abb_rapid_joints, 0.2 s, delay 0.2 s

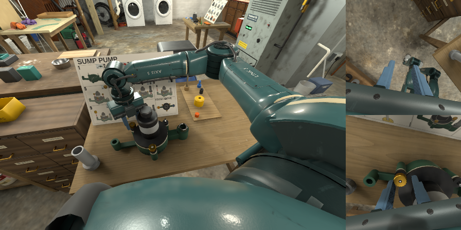R joints 89 25 -94 94 -88 86 65, 452 -71 92, -6 1 -100, 6 -100 -1, 35. L joints 129 83 -104 115 -75 110 -129, 339 391 265, 0 0 -100, 29 -96 0, 36. Torso joints 357. Base. Head -31 47. Camera 97 -41 485, 59 -35 -73, -51 -86 0
T_ROB_R: MoveAbsJ [88.7,25.3,-94.1,94.0,-88.1,86.4,65.3], vmax, fine, tool0;
T_ROB_R: g_MoveTo 35.2;
T_ROB_L: MoveAbsJ [128.5,82.8,-103.6,115.1,-74.5,110.3,-128.8], vmax, fine, tool0;
T_ROB_L: g_MoveTo 36.1;
Set_torso [357.3];
Set_base [0.0,0.0,0.0];
Set_head [-30.9,46.8];

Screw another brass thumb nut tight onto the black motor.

T_ROB_R: MoveAbsJ [88.8,23.1,-94.2,92.0,-88.6,87.0,57.6], vmax, fine, tool0;
T_ROB_R: g_MoveTo 28.0;
T_ROB_L: MoveAbsJ [128.6,82.8,-103.6,115.2,-74.5,110.4,-128.7], vmax, fine, tool0;
